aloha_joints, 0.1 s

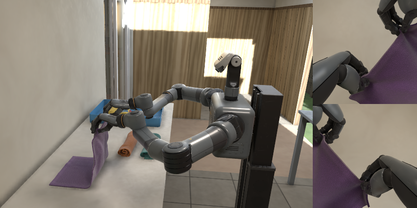R joints 67 62 -70 116 6 -58 78, 671 -71 1095, 64 -1 -77, 74 27 62, 0, tips 15 43 121, 24 54 124, 6 54 124, -13 49 121. L joints 63 66 -68 117 5 -54 77, 671 102 1084, 64 1 -77, -74 28 -61, 0, tips 16 -41 122, 24 -56 125, 6 -54 124, -13 -50 121. Torso joints 628. Base. Camera 273 1264 1605, 10 -95 -30, -99 -11 3
[1.093, 1.149, -1.182, 2.041, 0.089, -0.942, 1.340, 0.00, 0.016, -0.041, 0.122, 0.024, -0.056, 0.125, 0.006, -0.054, 0.124, -0.013, -0.050, 0.121, 1.174, 1.075, -1.227, 2.022, 0.104, -1.012, 1.363, 0.00, 0.015, 0.043, 0.121, 0.024, 0.054, 0.124, 0.006, 0.054, 0.124, -0.013, 0.049, 0.121, 0.628, 0.000, 0.000, 0.000]

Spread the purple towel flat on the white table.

[1.108, 1.129, -1.181, 1.991, 0.102, -0.914, 1.326, 0.00, 0.022, -0.070, 0.107, 0.022, -0.036, 0.116, 0.006, -0.045, 0.120, -0.013, -0.050, 0.121, 1.204, 1.060, -1.246, 1.971, 0.116, -0.983, 1.366, 0.00, 0.021, 0.070, 0.107, 0.022, 0.036, 0.115, 0.006, 0.045, 0.120, -0.013, 0.049, 0.121, 0.626, -0.012, 0.000, 0.000]
